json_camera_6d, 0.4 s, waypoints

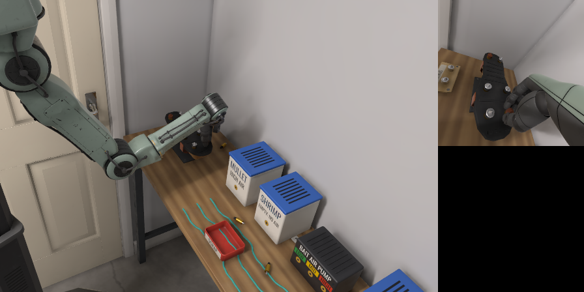R -49 -23 1472, -8 79 61, 4 -61 79, 9, tips 21 42 149, 31 68 150, 8 71 150, -13 52 67. Base. Camera 1014, 9 -78 -62
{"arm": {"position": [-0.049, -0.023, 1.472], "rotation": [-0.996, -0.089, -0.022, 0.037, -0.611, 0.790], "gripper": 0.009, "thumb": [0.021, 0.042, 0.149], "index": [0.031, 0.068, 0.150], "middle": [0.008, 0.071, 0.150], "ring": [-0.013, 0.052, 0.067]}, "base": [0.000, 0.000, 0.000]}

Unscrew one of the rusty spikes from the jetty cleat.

{"arm": {"position": [-0.046, -0.024, 1.473], "rotation": [-0.813, 0.299, -0.499, -0.576, -0.544, 0.610], "gripper": 0.000, "thumb": [0.020, 0.055, 0.145], "index": [0.030, 0.062, 0.148], "middle": [0.008, 0.065, 0.147], "ring": [-0.013, 0.052, 0.067]}, "base": [0.000, 0.000, 0.000]}
